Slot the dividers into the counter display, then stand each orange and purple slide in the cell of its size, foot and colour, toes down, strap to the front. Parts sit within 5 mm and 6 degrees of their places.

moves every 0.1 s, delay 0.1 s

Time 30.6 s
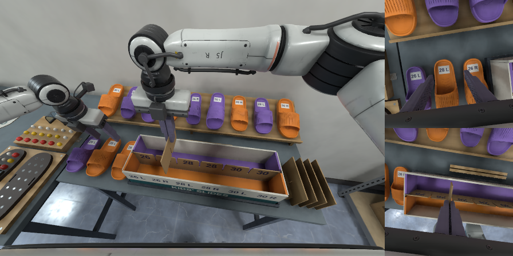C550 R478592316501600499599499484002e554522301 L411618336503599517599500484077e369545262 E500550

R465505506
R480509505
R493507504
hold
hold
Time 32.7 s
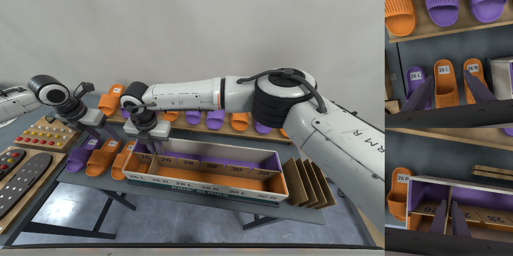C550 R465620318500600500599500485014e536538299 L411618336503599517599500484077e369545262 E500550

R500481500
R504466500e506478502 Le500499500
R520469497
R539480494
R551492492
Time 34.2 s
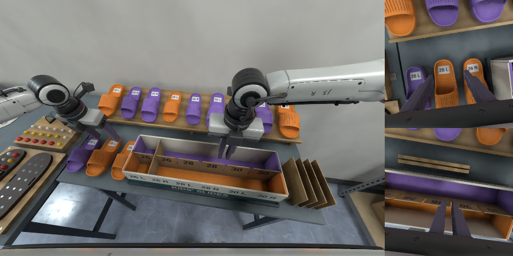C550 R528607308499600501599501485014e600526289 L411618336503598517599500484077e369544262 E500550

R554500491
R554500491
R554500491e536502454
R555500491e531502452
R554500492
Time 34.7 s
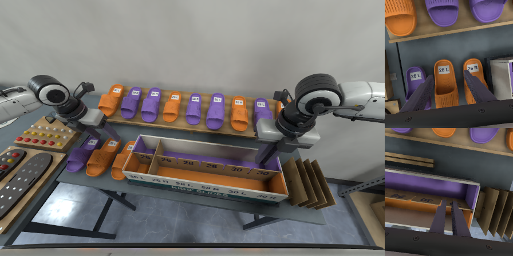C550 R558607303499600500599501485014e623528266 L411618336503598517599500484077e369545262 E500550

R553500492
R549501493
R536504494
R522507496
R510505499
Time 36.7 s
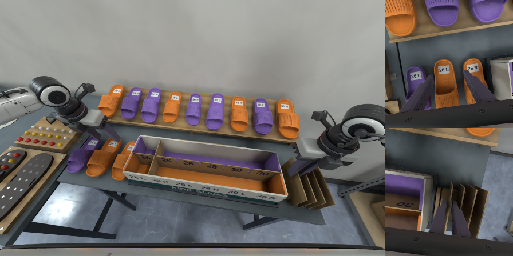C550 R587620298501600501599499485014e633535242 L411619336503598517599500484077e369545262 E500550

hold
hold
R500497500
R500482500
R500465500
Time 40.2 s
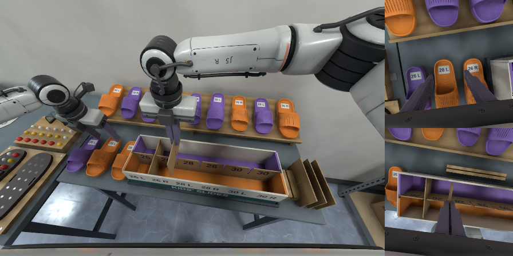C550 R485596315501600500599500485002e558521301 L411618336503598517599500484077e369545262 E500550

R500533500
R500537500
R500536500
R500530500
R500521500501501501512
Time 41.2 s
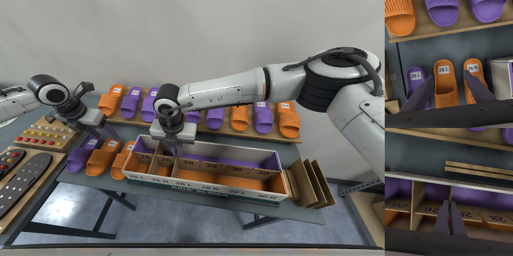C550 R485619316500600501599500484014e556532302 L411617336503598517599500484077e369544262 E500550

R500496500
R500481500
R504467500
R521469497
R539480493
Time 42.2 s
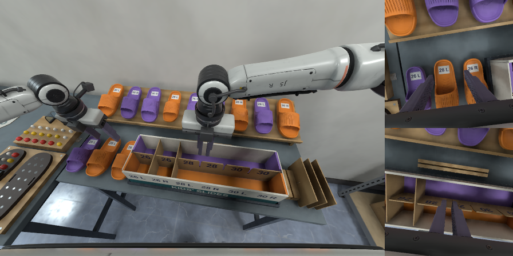C550 R511606311500600501599501484014e584523297 L411618336503598517599500484077e369544262 E500550

R554501491e547500474
R554500491e547501469
R554500492e545503465
R554500492e541504462
R554500491499500499500e539506458
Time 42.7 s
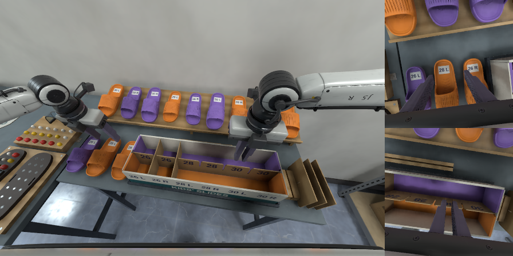C550 R541607306499600501599501484014e611523281 L411618336503599517599500484077e369544262 E500550

R554500491e536506454
R554501491e530507453
R554500491
R553500492
R552500492
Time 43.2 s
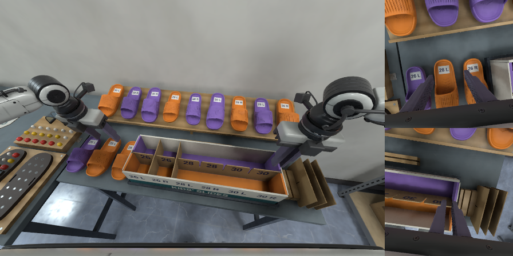C550 R571607301499600501599501484014e629528254 L411618336503599517599500484077e369545262 E500550

R549501493
R536504494
R521507497
R509505499
hold
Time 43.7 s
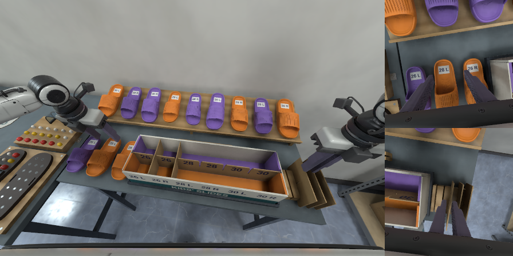C550 R593609297500600500599501484014e635533235 L411618336503598517599500484077e369545262 E500550

hold
R500500500
R500502500
R500512500
R500523500
R500525500
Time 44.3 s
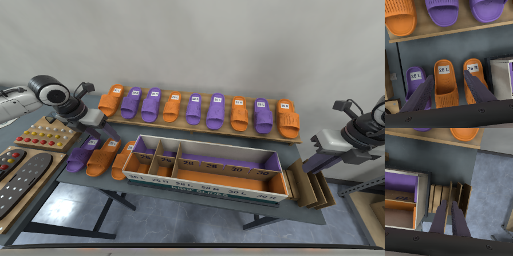C550 R593611297500600500599500484014e635533235 L411618336503598517599500484077e369545262 E500550

R500519500
R500510499
hold
R500500500
R500500501500500500486
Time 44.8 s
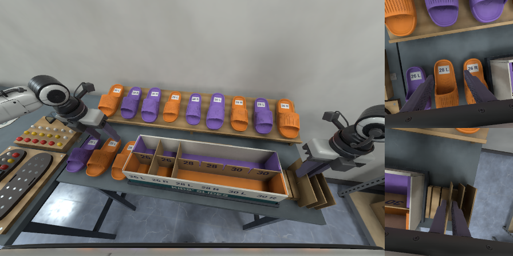C550 R593620297500600500599500484014e634534236 L411618336503598517599500484077e369545262 E500550

hold
hold
hold
R500497500
R500483500
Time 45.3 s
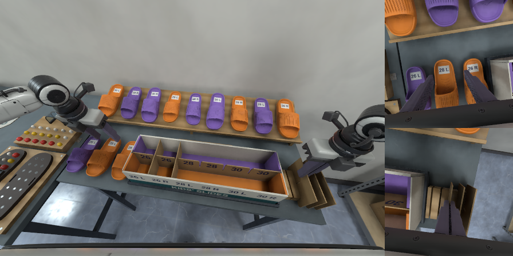C550 R593619297500600500599500484002e634534237 L411618336503598517599500484077e369545262 E500550

R500466500
R500454500
R498451500
R489455501
R477463503
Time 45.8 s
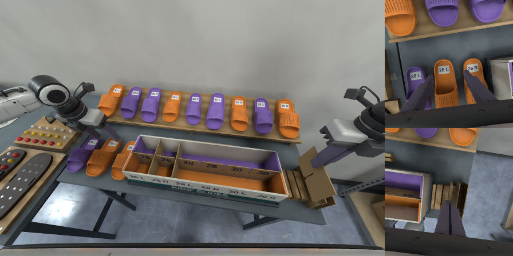C550 R593598297500600501599500484002e635533234 L411618336503598517599500484077e369545262 E500550

R464479506e492483532
R453494508e488479540
R449500509
R448501508
R448502508
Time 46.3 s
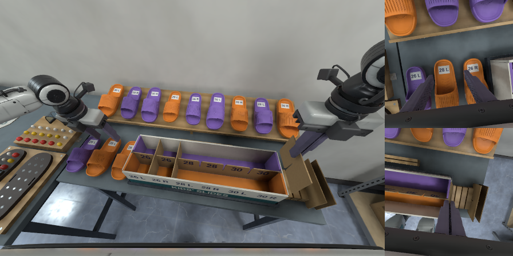C550 R570591301501600500599499484002e630523252 L411618336503599517599500484077e369544262 E500550

R448501508e472487543
R448501509e467486542
R448501509e465488539
R448501508e460491537
R448501508e458494534
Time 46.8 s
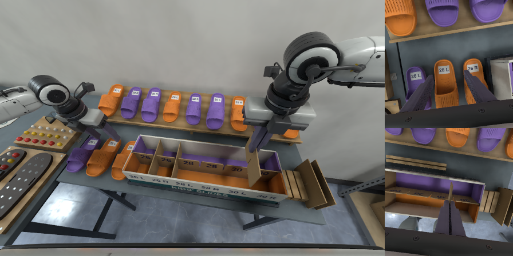C550 R541591306501600500599499484002e612516277 L411618336503598517599500484077e369544262 E500550

R448501509e457495530
R449500509e456496526
R451500508e456499522
R455502507e459500517
R467506506
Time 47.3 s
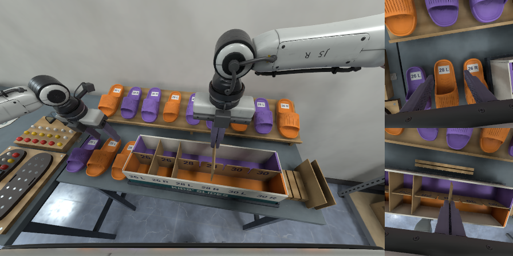C550 R513592310501600500599499484002e587513293 L411618336503599517599500484077e369544262 E500550

R481509503
R493507501
hold
hold
hold
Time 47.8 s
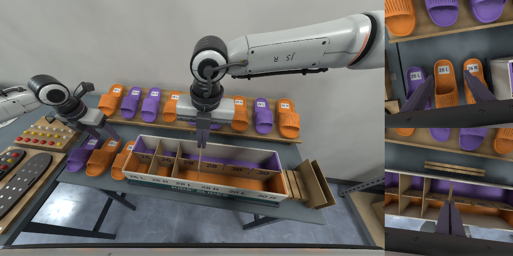C550 R506594312500600500599500484002e578515297 L411618336503598517599500484077e369544262 E500550

R500507501
R500516501
R500527500
R501535500
R500538500
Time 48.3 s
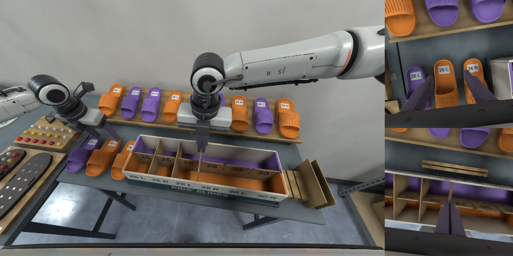C550 R506603312500600500599500484002e578518298 L411618336503598517599500484077e369544262 E500550

R500537500
R500530500
R500522501500500501512
R500512500
hold
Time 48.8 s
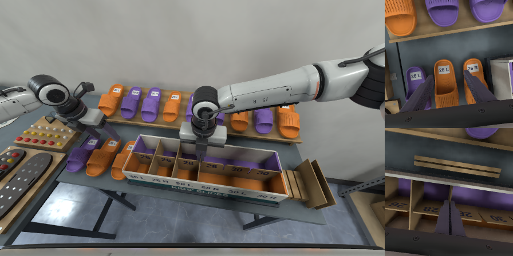C550 R506619312500600500599500484002e576528300 L411618336503598517599500484077e369544262 E500550

hold
hold
R500500500
R500497500
R500482500e500487499
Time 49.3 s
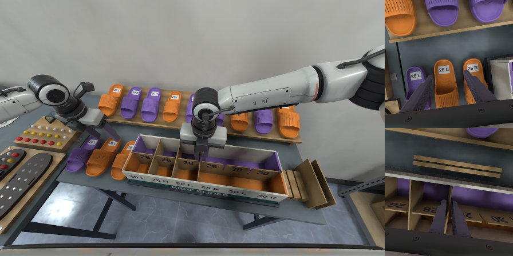C550 R506620312500600500599500484014e576529300 L411618336503598517599500484077e369544262 E500550

R503467500
R519469497
R537480494
R548490493
R551497492
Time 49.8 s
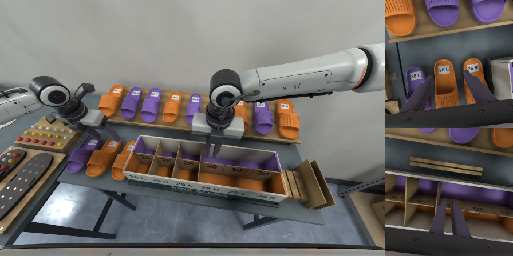C550 R517608310499600500599501484014e586522296 L411618336503599517599500484077e369545262 E500550

R552500491
R553500492e542498469
R553500492
R553500491
R553500491
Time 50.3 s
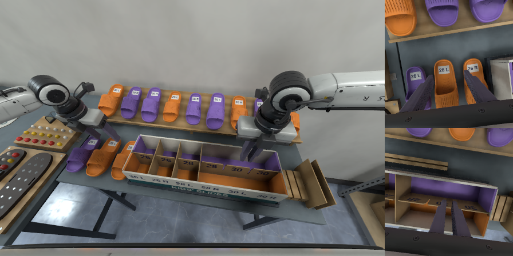C550 R546607305499600500599501484014e612521279 L411618336503598517599500484077e369544262 E500550

R553500492
R552500492
R553500491
R553500492
R552500492
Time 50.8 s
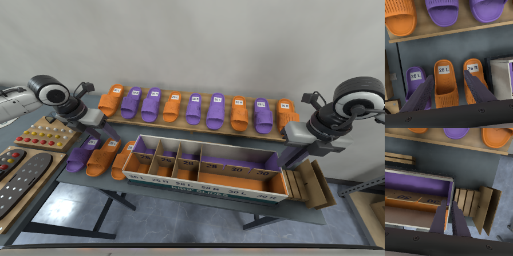C550 R575607300499600500599501484014e630527253 L411618336503598517599500484077e369544262 E500550

R550500492
R547500493
R535504495
R521507497
R509505499
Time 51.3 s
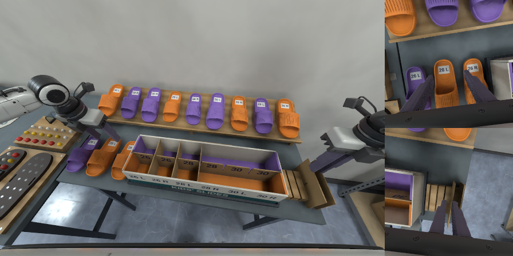C550 R599608296499600500599501484014e635534231 L411618336503598517599500484077e369545262 E500550

R502502500500500499500
R500500500
hold
R500502500
R499513500
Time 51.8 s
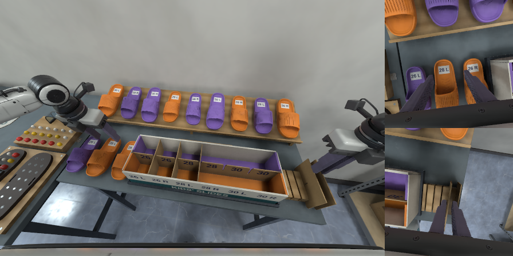C550 R600609296500600500599500485014e635534230 L411618336503598517599500484077e369544262 E500550

R499523500
R500524500
R500519500
R500510500
R500503500
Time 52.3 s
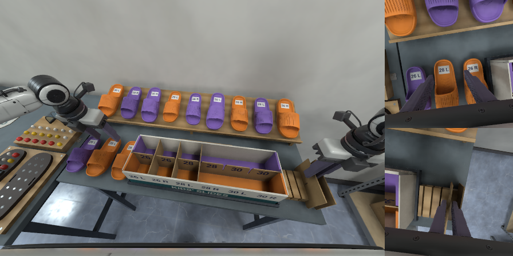C550 R600619296500600500599500485014e635535232 L411618336503598517599500484077e369544262 E500550

hold
R500500500500500499486
R500500500
hold
hold
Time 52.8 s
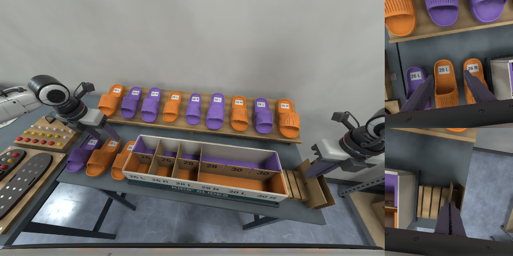C550 R600619296501600500599499485002e635535232 L411618336503598517599500484077e369544262 E500550

R500497500
R500483500
R500467500
R500456500
R498452500
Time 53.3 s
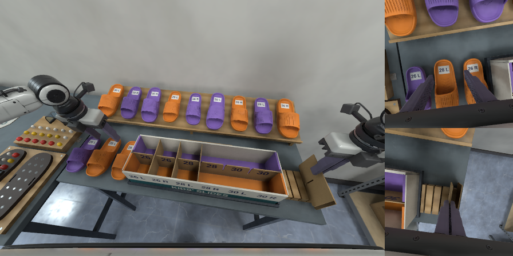C550 R600609296501600500599499485002e635534230 L411618336503598517599500484077e369544262 E500550

R491455501
R481462503
R467478506e495484526
R455493508e493480535
R450500509e490480539
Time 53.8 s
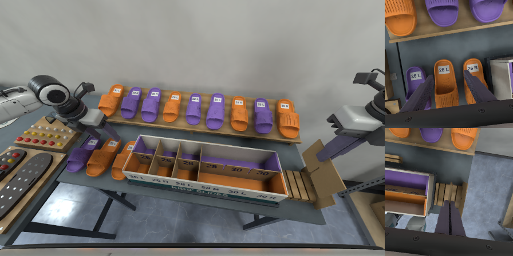C550 R589591298501600500599499484002e634530237 L411618336503598517599500484077e369545262 E500550

R449502508e486482541
R449501508e483482541
R449501508e478483542
R449501508e475485541
R450501509e471487540
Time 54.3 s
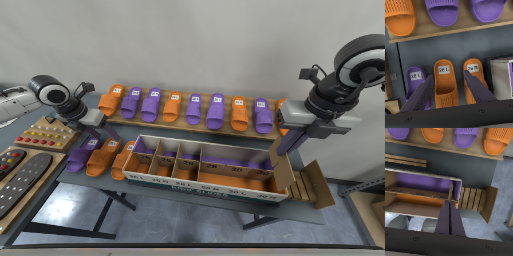C550 R561591302502600500599498485002e625519261 L411618336503598517599500484077e369544262 E500550

R450501509e468488538
R450501508e465491536
R451501508e465493532
R456502507e465495527
R469506505e476499518
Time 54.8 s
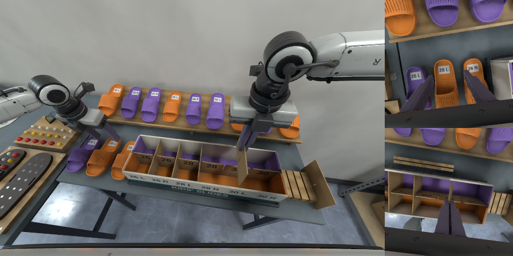C550 R534592307501600500599499485002e605513282 L411618336503599517599500484077e369545262 E500550

R483509503e487503510
R493507502e496503504
R498503500500500501500e501500500
Re502500499
hold
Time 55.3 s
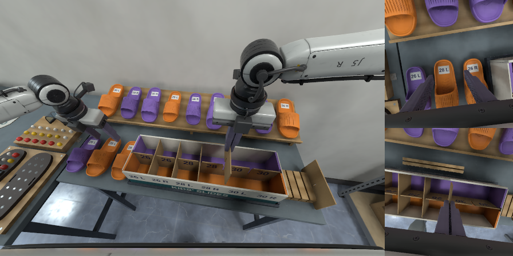C550 R527595308500600500599500484002e597513288 L411618336503598517599500484077e369545262 E500550

R501501500
R501508501
R501517501
R500527501
R500534500
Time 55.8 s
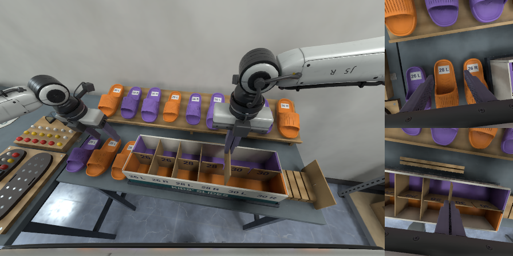C550 R527600309500600500599500484002e598515289 L411618336503598517599500484077e369544262 E500550

R500537500
R500535500
R500529500e497512504
R500521500501500501512e498508502
R500511500
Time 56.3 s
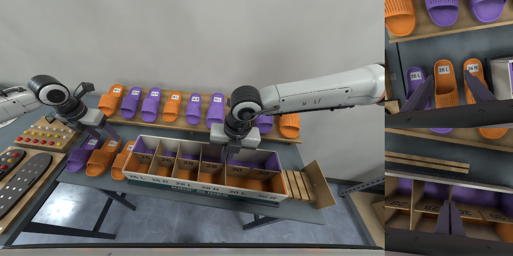C550 R527618309500600500599500485002e596524292 L411618336503599517599500484077e369544262 E500550

R500504500500500500500
hold
R500500500
hold
R500496500
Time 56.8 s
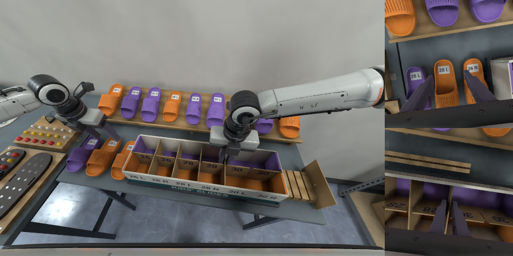C550 R527620308500600500599500485014e595525292 L411617336503598517599500484077e369544262 E500550

R500482500
R503469500
R518470497
R534479494
R545489493e539495469
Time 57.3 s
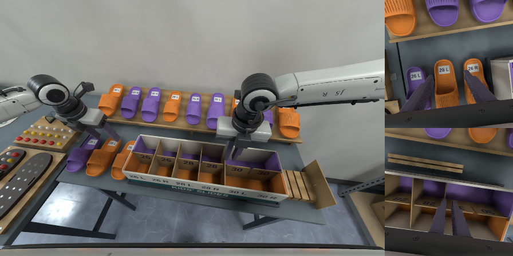C550 R533608308500600500599500485014e600520288 L411618336503598517599500484077e369544262 E500550

R550497492e539500465
R551500491e538505461
R551501491e534508459
R551500492
R552500492
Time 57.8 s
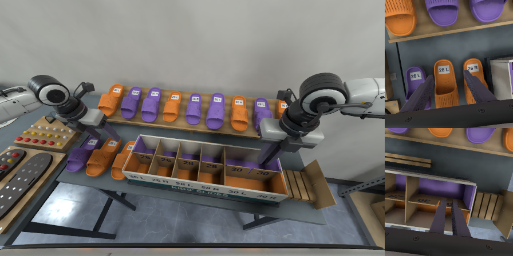C550 R560607303499600500599501485014e621522267 L411618336503599517599500484077e369544262 E500550

R551500492
R551500492
R551500492
R551500492
R550500492
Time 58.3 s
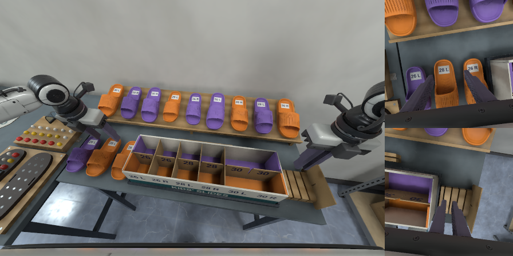C550 R588607298499600500599501485014e633530241 L411618336503598517599500484077e369544262 E500550

R545501493
R532504495
R519507497
R509505499
hold
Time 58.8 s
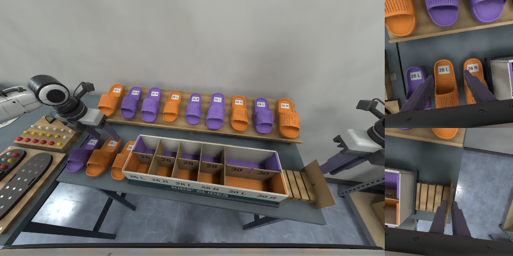C550 R606608295499600500599501485014e635536226 L411618336503598517599500484077e369544262 E500550

hold
hold
hold
R499513500500500499500
R499525500
